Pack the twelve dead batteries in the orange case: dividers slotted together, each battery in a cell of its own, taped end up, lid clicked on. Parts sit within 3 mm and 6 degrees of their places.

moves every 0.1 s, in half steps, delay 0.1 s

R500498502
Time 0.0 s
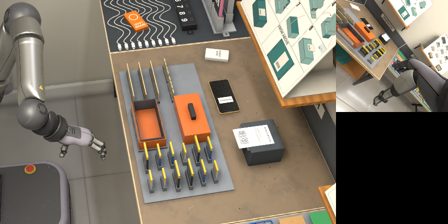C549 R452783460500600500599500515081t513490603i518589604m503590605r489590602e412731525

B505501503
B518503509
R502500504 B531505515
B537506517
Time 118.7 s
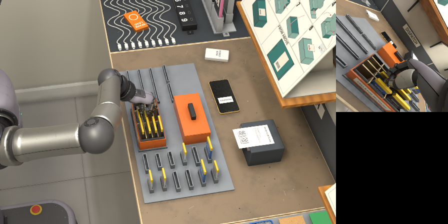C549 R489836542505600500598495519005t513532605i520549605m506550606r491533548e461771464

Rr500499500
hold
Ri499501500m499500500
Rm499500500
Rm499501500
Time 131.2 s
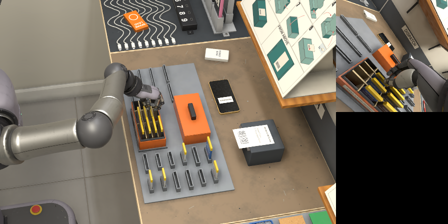C549 R494831542505600497598496520008t513533605i518553605m504553606r491532549e460768466

R585488446502500502500
R608496431502500504500
R616498425
R618500423502500504500
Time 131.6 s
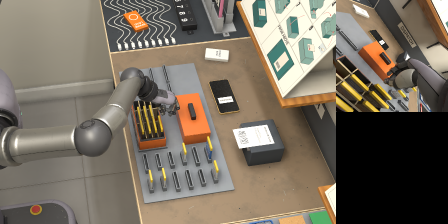C549 R508829533503600498598497520008t513533605i518553605m503553605r491532549e460768460

R620498423
R620500423502500502500
R616502427502500502500
R596510438
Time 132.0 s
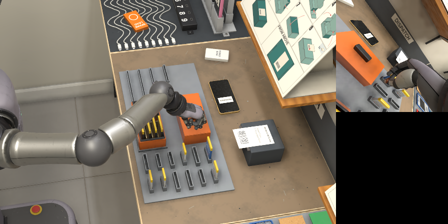C549 R528829520501600499598499520008t513533605i518553605m503553605r491532549e460772455

R573520452500500502500
R541518473
hold
R504502498
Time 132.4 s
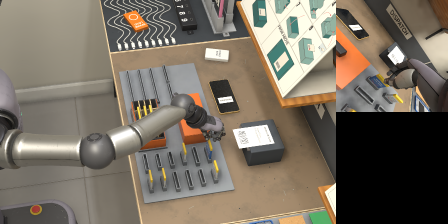C549 R540832513499600500598501520008t513533605i518553605m503553605r491532549e462778457

hold
hold
hold
R498506502t499494499i502498500m502498500r500502506
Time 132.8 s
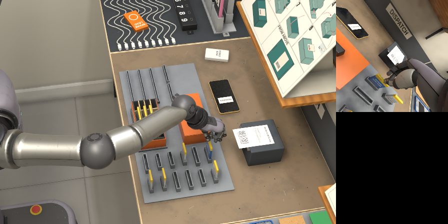C549 R540833512500600500598500520008t513533605i518553605m503553605r491532549e462778457

R498516502
R498524502
R498526502t500497500r500501502
R498518502
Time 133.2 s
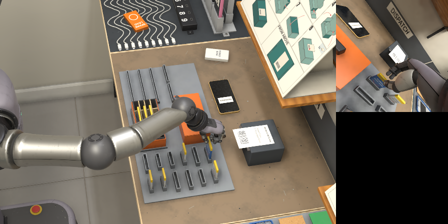C549 R540836512500600500598500520011t512528604i520551605m505551605r491534555e462779458

hold
hold
hold
hold
hold
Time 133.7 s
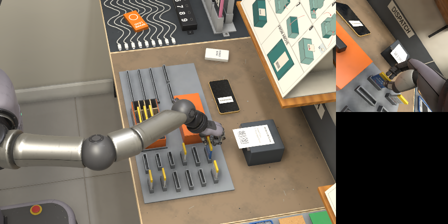C549 R541838512500600500598500520012t513527604i520551605m505551605r491534555e462780458

Rt500504500i500495500m500496500
Rt500505500
Ri500494500m500496500
Rt500504500i500494500m500495500
Rt500499500i500497500
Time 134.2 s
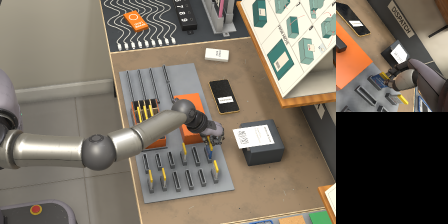C549 R540838513500600500598500520004t513530605i520547606m505547605r491534555e462780458

Rt500501500i500498499m500499500
Rt501507498i499496498m500499499
Rt501513496i499496498m500498498r500500498
R498496500t501514495m500497498
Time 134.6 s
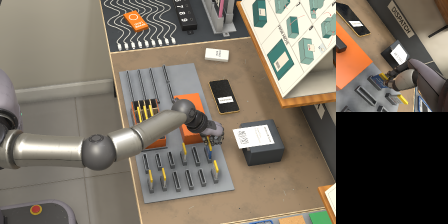C549 R541837513500600500598500520002t513529605i520544606m505545605r491534555e462780458

R498478500t501512496r500500498
R496454500r500500498e496488492
R494414504m499498499r500500498
R488386508
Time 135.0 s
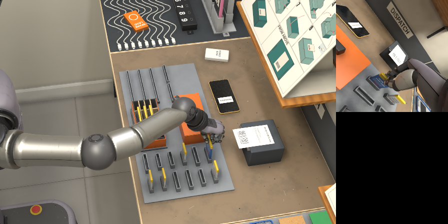C549 R540834512500600500598500520002t513530605i520544606m506545604r491534552e462779457

R465382525500500498500r500500498
R439400546
R412436566500500496500m500496498r500501498
R396466577500502496500
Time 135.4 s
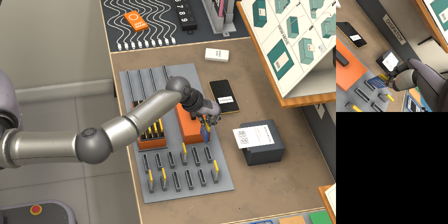C549 R535816517501600500598499520002t511530605i520543606m505546605r491534550e460771456

R386488583r500501498
R382496585500500496500
R382500587502500496500
R384500585t503511496r500501499
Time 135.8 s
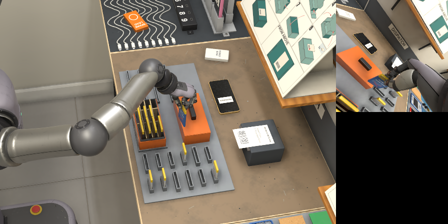C549 R516813530503600500598497519002t511530605i520543606m505546605r491535548e458764457

R398498575502500498500e497482538
R416498562500500498500
R447498539
R473502521
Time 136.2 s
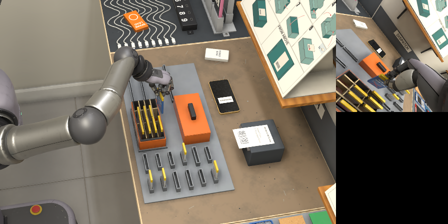C549 R500814542505600501598495519002t512530604i520543606m505546605r491536547e457761463

R490516506
R496534500
R498548500
R500548502
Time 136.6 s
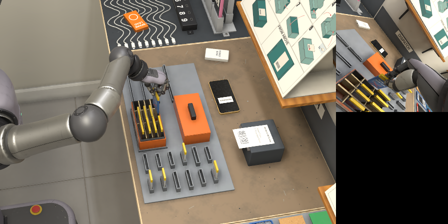C549 R498817543505600501598495519002t512530604i520543606m505546605r491536547e457761465

R498536502
hold
R498504500t504511497i499498499r500500499
hold
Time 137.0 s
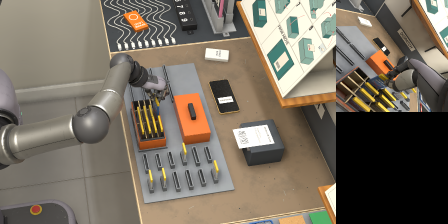C549 R498823544505600501598495519002t512530604i520543606m505546605r491536547e458763466

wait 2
Rr500499501
Ri500498499
hold
Rr500499500
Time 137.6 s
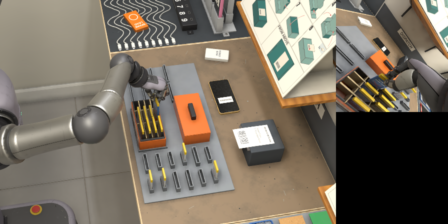C549 R498823544505600501598495519002t512530605i520543606m505546605r491535547e458763466

Rr500499500
hold
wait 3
R500502502502516500500
R500506502502530498500
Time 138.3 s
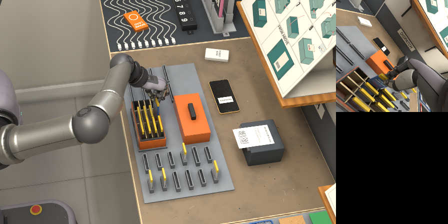C549 R498823544505600501598495518002t512530605i520543606m505546605r491534547e458763466

R500512502502530498500
R498520502
R498530500
R498540500
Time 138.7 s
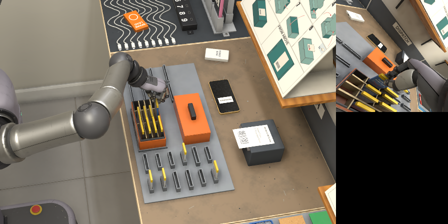C549 R499825544506600501600494505002t512530605i520543606m505546605r491534547e458763469

R498546500
R498548500
R498540500
R498530500
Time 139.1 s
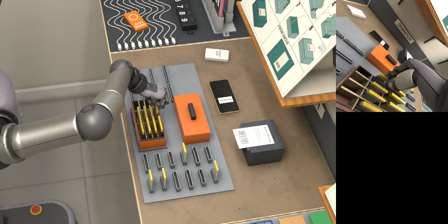C549 R499833544506600501600494505002t512530605i520543606m505546605r491534547e460766470

R498518502
R498510502
R498504502
hold
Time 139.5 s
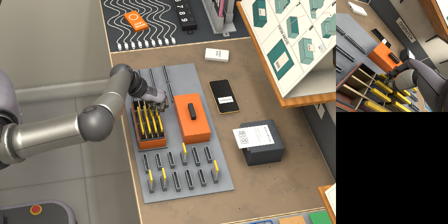C549 R499836544506600501600494505002t512530605i520543606m505546605r491534547e460768471

hold
hold
Rt500499500i500502501m500502500r500499501
Rt500499500
Rt500501500m499502500
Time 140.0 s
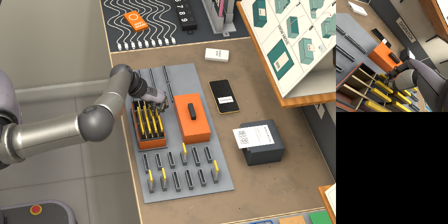C549 R499836544506600501600494505004t512529605i520544606m505547605r491534548e460768471

Rt500501500i500502501m499502500r500499501
Rm499502500
Ri500502501m500502500
Ri500502500m500502500r500499500
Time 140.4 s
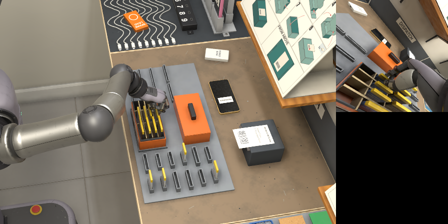C549 R499836544506600501600494505006t512529605i520546607m504549605r491532549e460768471

Ri499502500
hold
Ri500502501
Ri499502501
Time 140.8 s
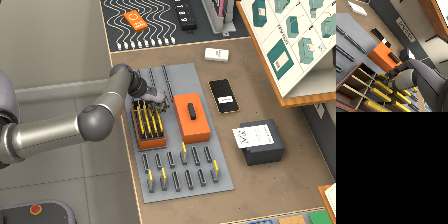C549 R499836544506600501600494505006t512529605i519546607m504551605r491532549e460768471

hold
Ri499502501
Rm499500501
hold
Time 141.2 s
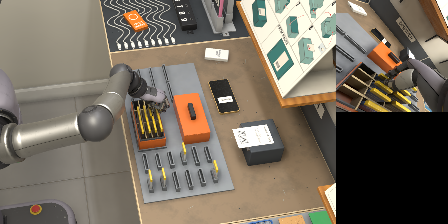C549 R499836544506600501600494505007t512530605i518547607m504551605r491532549e460768471

R498496500i500502500m499500500
R498480500i500502500
R498462500
R498456498i500502500e496486486
